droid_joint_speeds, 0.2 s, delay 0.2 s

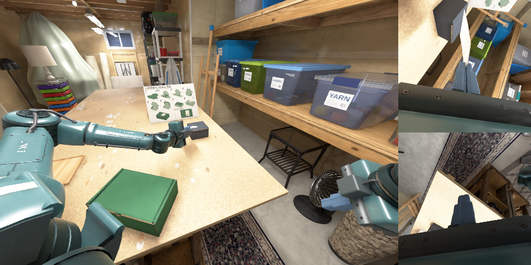R joints 112 51 -102 125 -87 69 -25, 418 -132 186, 28 23 -93, -94 -12 -32, 0. L joints 107 73 -129 115 -8 -46 -149, 576 376 173, 97 11 -22, 19 24 95, 0. Torso joints 479. Base. Head 30 31. Camera 108 45 491, 75 43 -51, 50 -87 0

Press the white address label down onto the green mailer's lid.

[-0.01, 0.00, 0.00, -0.01, 0.00, 0.00, -0.02, 1.00, 0.00, -0.02, 0.00, -0.01, 0.01, 0.00, 0.00, 1.00, 0.000, -0.100, 0.012, 0.31, 0.00, 0.00]
